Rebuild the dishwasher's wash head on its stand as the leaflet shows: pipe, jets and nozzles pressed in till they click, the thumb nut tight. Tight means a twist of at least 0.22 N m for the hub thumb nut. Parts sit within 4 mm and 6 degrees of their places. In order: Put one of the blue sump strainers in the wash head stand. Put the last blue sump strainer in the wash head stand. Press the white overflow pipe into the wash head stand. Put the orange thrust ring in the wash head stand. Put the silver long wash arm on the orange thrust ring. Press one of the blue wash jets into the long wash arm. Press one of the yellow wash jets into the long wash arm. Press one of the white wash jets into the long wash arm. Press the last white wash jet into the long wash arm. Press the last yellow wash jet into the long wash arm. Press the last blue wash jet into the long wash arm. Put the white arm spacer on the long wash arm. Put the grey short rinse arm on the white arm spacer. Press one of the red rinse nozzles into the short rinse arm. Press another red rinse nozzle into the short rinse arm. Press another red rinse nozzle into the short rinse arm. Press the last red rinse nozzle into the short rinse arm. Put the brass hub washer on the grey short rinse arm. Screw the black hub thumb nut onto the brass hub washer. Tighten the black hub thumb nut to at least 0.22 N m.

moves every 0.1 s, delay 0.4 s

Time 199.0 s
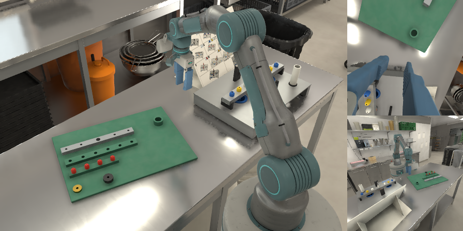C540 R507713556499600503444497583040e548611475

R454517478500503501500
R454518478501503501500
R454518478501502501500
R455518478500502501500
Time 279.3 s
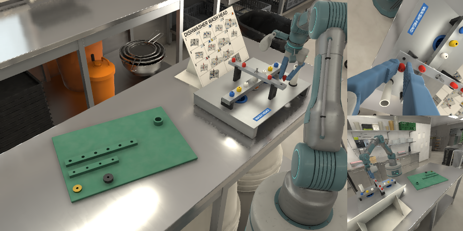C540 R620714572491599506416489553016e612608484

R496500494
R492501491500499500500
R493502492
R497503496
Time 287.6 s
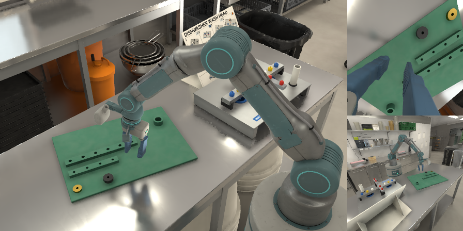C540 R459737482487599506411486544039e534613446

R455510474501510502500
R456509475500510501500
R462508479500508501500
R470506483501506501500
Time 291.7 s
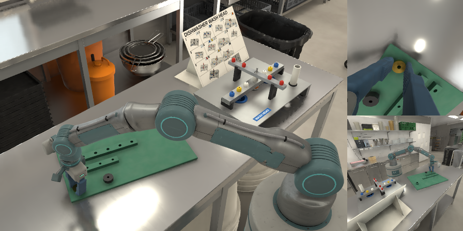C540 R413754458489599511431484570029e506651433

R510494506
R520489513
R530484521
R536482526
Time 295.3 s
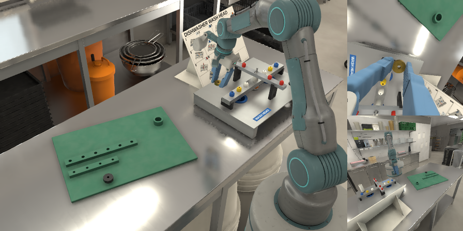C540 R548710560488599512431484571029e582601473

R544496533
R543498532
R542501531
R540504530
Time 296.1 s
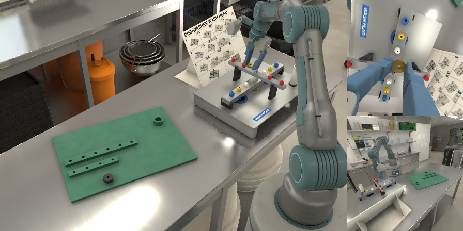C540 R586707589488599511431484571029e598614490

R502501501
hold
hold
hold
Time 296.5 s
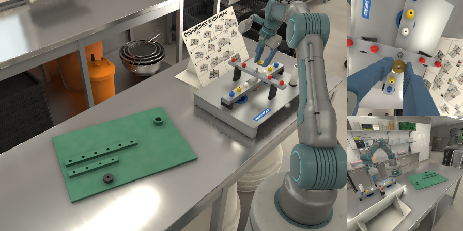C540 R598710598488599511432484571029e603623497

hold
hold
R499498498
R498498497
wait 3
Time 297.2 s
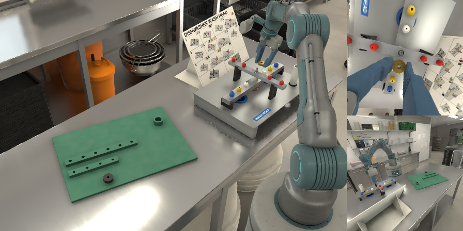C540 R599711598488599512432483571029e603624498

R493499493
R488500489
R488501489
R492502492
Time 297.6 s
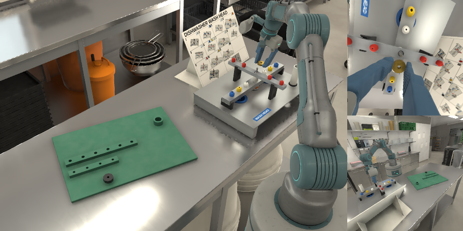C540 R598711598489599512432483571029e603623498

R497503495
R499502498
R500502498
R499502498
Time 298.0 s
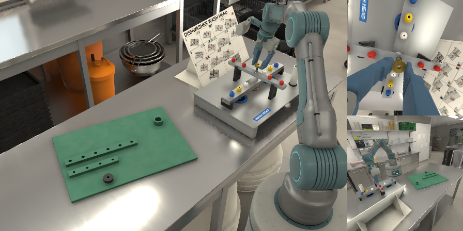C540 R595712595489599512432483571029e601621496

R499504498
R500506498
R500508498
R500508499
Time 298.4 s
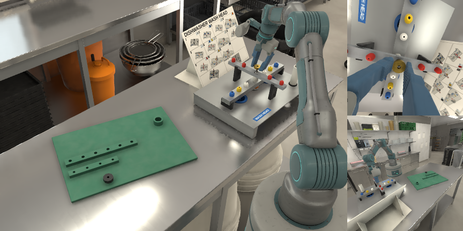C540 R594714594488599512432483571029e601620496

R499507499
R499506498
R499503498
R500501498
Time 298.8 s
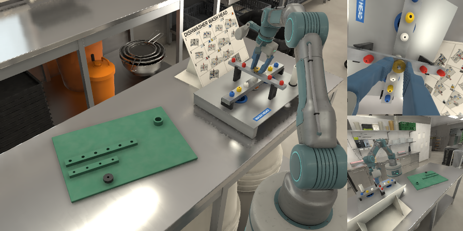C540 R594717594488599512432483571029e601621496

hold
hold
hold
R500499498500500500510
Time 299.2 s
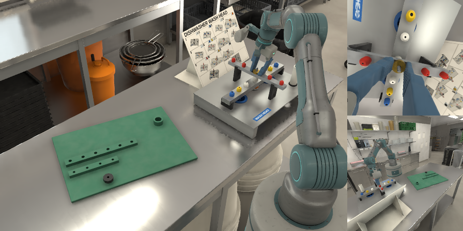C540 R594720594489599512432483571029e601622497

hold
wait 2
R499499498
R498493499
R496485498500499500500
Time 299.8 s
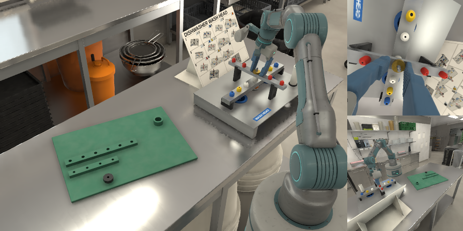C540 R594719594489599512432483571037e601622497

R489481491500496500500
R480483482500494500509
R469488473500490499500
R462493466499487499500
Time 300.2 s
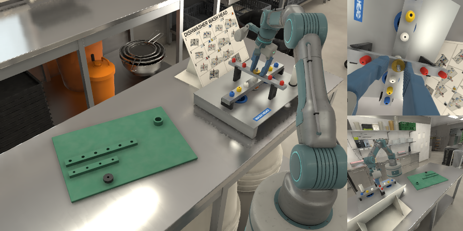C540 R594718595489599512432484571039e601622497

R458498463499486499500
R458501462499486499500
R458503461499486499500
R458504461499486499500
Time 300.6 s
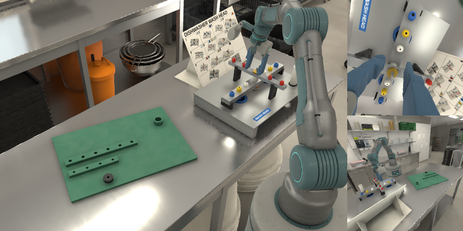C540 R586713588488599511426484565047e597616492

R458505462499486499500
R458506462499487499500
R458507462499487500500
R458507462499486500500
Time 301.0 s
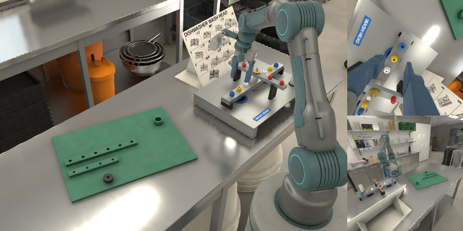C540 R566714571489599507412487546048e590608483

R458507462499486499500
R458508463499486499500
R459508463499486499500
R460508463499486499500
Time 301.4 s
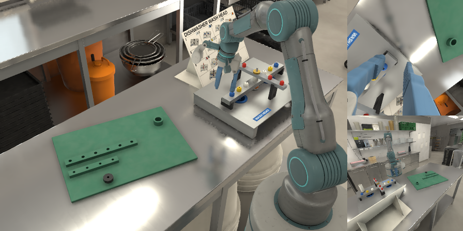C540 R548717555489599504405488527048e582604476

R460508463499486499500
R459509462500486500500
R459510463500486500500
R460509463500487499500
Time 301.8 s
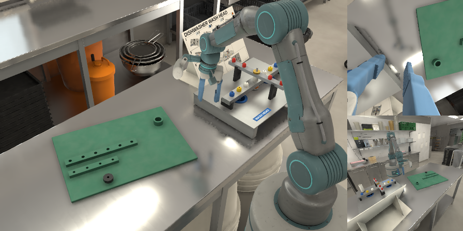C540 R530721540491600501401491507048e573602470

R460509463499487499500
R460509463500486500500
R460510464500486500500
R460510464500486500500
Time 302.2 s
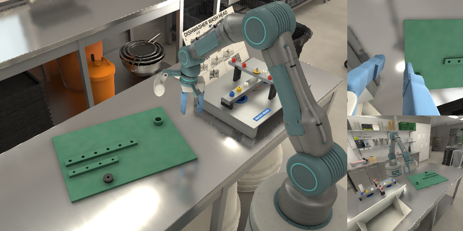C540 R512725524493600500401493486048e564603465

R460510464500486499500
R461510464500486499500
R460510464500487500500
R461510464500487500500
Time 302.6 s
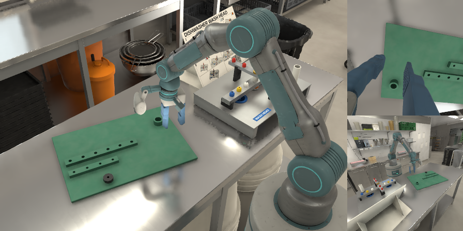C540 R494730509495600499406495466048e553605460

R461510464500486500500
R460510464500486500500
R460510464500486500500
R460510464501487500500
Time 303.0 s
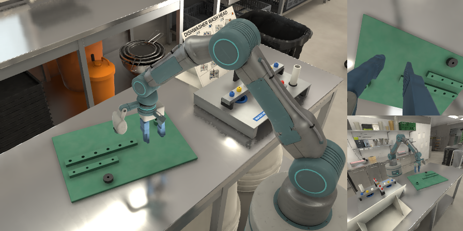C540 R476735494497600498415497448048e542611455

R461510464501487500500
R462509465501487500500
R466508470500488500500
R472506475500490500500
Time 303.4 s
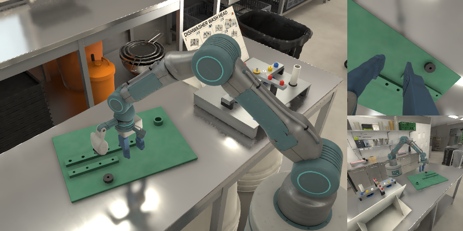C540 R458740479499600499427498431048e530618448

R482504483500493501500
R490501489500496501500
hold
hold
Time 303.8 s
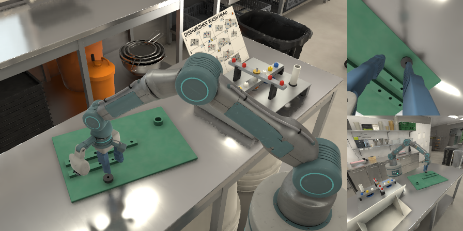C540 R442744465501600500441500419048e520628441

hold
hold
hold
R503498500
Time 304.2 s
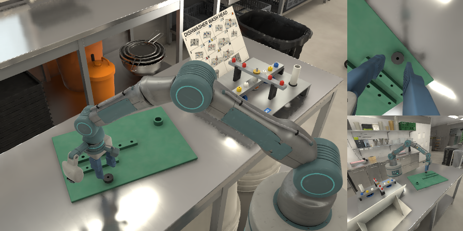C540 R438745461501600500445500416048e516632439

hold
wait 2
R504507499
R507515498
R506519498
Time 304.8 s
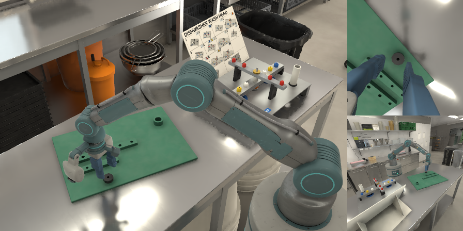C540 R438745461500600500445500416048e517631439

R504517499
R503513500
R503508501
R503503501
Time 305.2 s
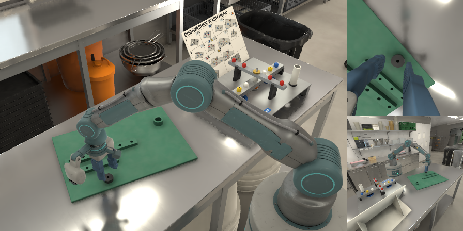C540 R439748461500600500445500416048e516632439

hold
hold
R501499500500500501460
R501499500500500500460
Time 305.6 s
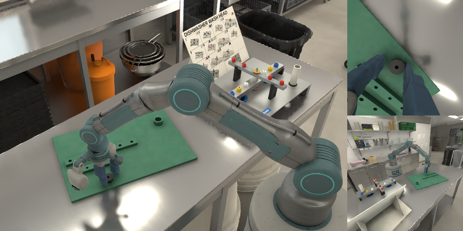C540 R440755461501600500445500416048e515635439

R502498499500500500460
R501498499500500500490
R501497499500500500490
R501494500500500500490
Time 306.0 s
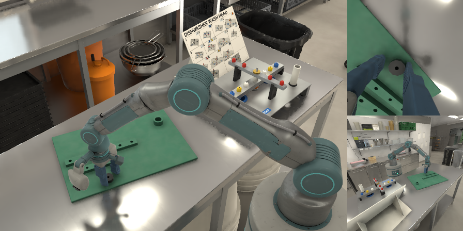C540 R440756461500600500445500416045e515635440

R502489500
R502487500
R501487499
R501492499
